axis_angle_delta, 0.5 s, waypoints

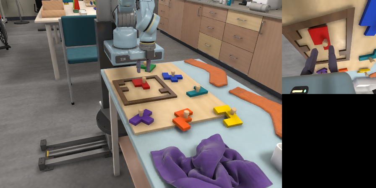R 546 -34 85, 0 1 -100, 0 100 1, 31. Camera 1371 -342 437, -83 29 -47, 32 95 1

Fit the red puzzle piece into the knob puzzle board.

position: 0.4 -0.4 -3.9; rotation: 0.06 0.00 1.00 0.5
